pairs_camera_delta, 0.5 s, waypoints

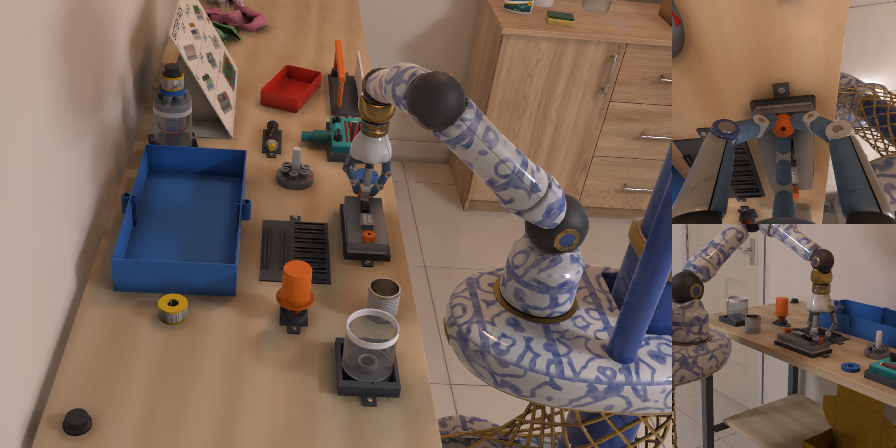R 63 -71 1793, -10 82 56, 83 39 -41, 19, tips 0 -18 146, 14 9 146, -16 9 146. Base. Camera 994, 9 -83 -56

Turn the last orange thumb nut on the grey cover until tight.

position x=+0 y=+0 z=+0 rotation rx=+0.9 ry=-8.6 rz=-5.8 grip=+5 thumb thumb_x=+0 thumb_y=-3 thumb_z=+1 index index_x=+3 index_y=+2 index_z=+0 middle middle_x=-1 middle_y=+1 middle_z=+0 | base forward=+0 left=+0 turn_left=+0.0
